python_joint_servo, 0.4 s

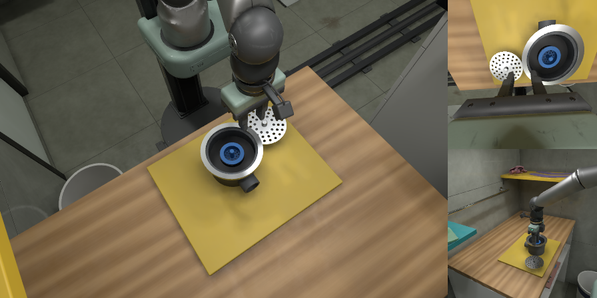R joints 6 12 -4 113 1 54 -11, 467 -75 132, 1 0 -100, 0 -100 0, 34. Torso joints 438. Camera 725 -283 675, -39 20 -90, 56 83 -6
arm.servo_j([0.104, 0.212, -0.078, 1.976, 0.019, 0.948, -0.188])
arm.gripper.move(0.034)
torso.move(0.438)

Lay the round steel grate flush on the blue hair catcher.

arm.servo_j([0.022, 0.215, -0.036, 2.090, 0.010, 0.832, -0.061])
